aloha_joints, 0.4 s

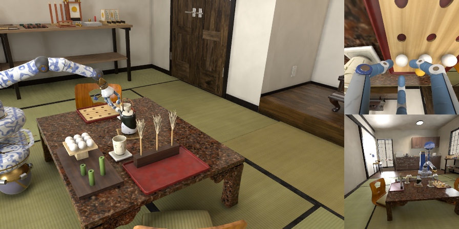R joints 15 64 18 52 -18 43 -59, 781 -79 397, 40 0 -91, 46 87 20, 40, tips 0 -29 146, 24 14 146, -24 14 146. Torso joints 45. Base. Camera 161 -1752 1099, 50 76 -40, 84 -54 2
[0.261, 1.109, 0.317, 0.910, -0.318, 0.744, -1.031, 0.28, 0.000, -0.029, 0.146, 0.024, 0.014, 0.146, -0.024, 0.014, 0.146, 0.045, 0.000, 0.000, 0.000]

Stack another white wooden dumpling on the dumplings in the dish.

[0.232, 1.245, 0.314, 0.741, -0.321, 0.771, -1.053, 0.29, 0.000, -0.028, 0.146, 0.026, 0.014, 0.147, -0.025, 0.014, 0.147, 0.045, 0.000, 0.000, 0.000]
